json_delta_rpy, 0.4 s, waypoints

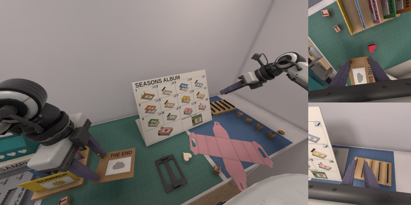R 459 -646 951, 61 11 -78, -4 -98 -17, 24. L 370 52 909, -5 -20 -98, 93 -36 3, 58. Base. Head -26 36. Camera 149 -38 1263, 73 -35 -58, -43 -90 0

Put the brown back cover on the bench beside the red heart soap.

{"right": {"position": {"x": 12.2, "y": 30.5, "z": -40.9}, "rotation": {"roll": -8.1, "pitch": 5.6, "yaw": -6.0}}, "left": {"position": {"x": 18.5, "y": -51.4, "z": -52.3}, "rotation": {"roll": 11.1, "pitch": -2.7, "yaw": -3.1}, "grip": 0.41}, "base": {"forward": -0.1, "left": 0.1, "turn_left": 0.0}}
